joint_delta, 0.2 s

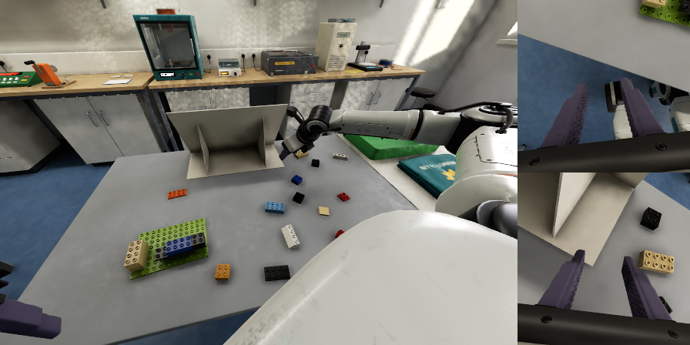R joints 96 85 -105 105 -119 56 36, 519 -519 77, 53 -21 -82, -14 -98 16, 52. L joints 121 49 -110 124 -71 82 -110, 361 189 152, 0 0 -100, 0 -100 0, 45. Torso joints 295. Base. Head -39 41. Camera 136 -53 491, 59 -47 -66, -63 -78 0

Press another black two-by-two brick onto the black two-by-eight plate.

R470512508413504401527500 L500499500499500500500500 B500500500
